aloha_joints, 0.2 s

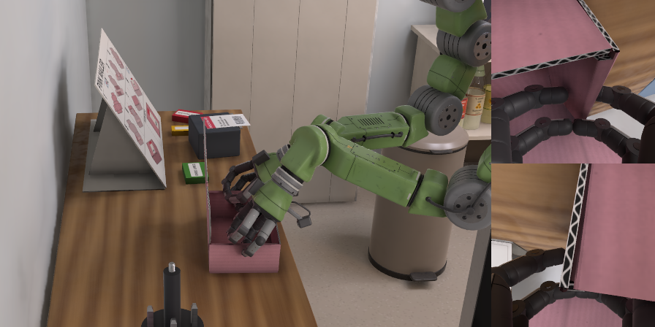R joints -22 -33 45 85 -13 -59 -49, 540 -108 50, 79 -7 -60, -4 99 -17, 6, tips 18 -12 133, 18 10 127, -18 7 128, -18 -3 128. L joints -28 -14 33 86 -3 -91 -46, 547 88 51, 62 21 -75, 6 95 32, 17, tips 19 21 133, 18 -12 126, -18 -7 127, -18 7 127. Torso joints 698. Base. Camera 726 1344 866, -14 -88 -45, -99 14 3
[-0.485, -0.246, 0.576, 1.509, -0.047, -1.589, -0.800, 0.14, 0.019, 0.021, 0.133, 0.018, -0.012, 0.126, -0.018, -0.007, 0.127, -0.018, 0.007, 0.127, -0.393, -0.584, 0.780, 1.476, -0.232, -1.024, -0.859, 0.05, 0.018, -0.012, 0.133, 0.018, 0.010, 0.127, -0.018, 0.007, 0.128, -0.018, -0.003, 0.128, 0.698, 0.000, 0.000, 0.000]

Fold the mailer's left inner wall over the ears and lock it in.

[-0.450, -0.114, 0.636, 1.328, 0.196, -1.916, -0.687, 0.14, 0.020, 0.022, 0.135, 0.018, -0.012, 0.126, -0.018, -0.008, 0.127, -0.018, 0.008, 0.127, -0.385, -0.582, 0.776, 1.469, -0.227, -1.017, -0.871, 0.00, 0.018, 0.006, 0.119, 0.017, -0.008, 0.114, -0.018, -0.012, 0.116, -0.018, 0.013, 0.116, 0.698, 0.000, 0.000, 0.000]
